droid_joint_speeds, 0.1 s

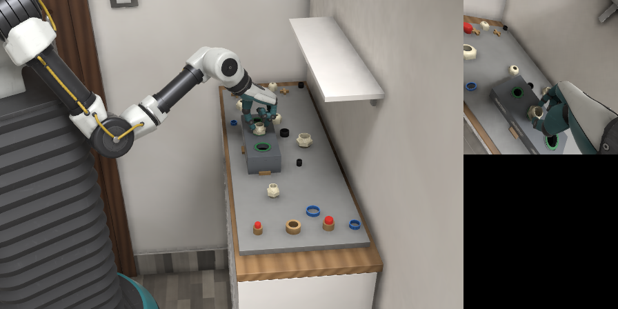R joints 18 14 98 6 -80 12, 528 -331 94, 0 -1 -100, 98 -19 0, 13, tips 15 27 124, 16 67 125, 7 43 73, -10 40 65, -22 39 58. Torso joints 440. Base. Camera -231 -1314 796, 47 70 -54, 82 -58 -3

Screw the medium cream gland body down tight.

[0.25, 0.54, -0.36, 1.76, -0.12, -1.92, 0.90, -0.008, -0.034, 0.010, -0.011, 0.014, 0.009, -0.010, -0.003, 0.008, 0.000, 0.000, 0.000, -0.001, 0.000, 0.010, 0.000, 0.000, 0.000, 0.00]
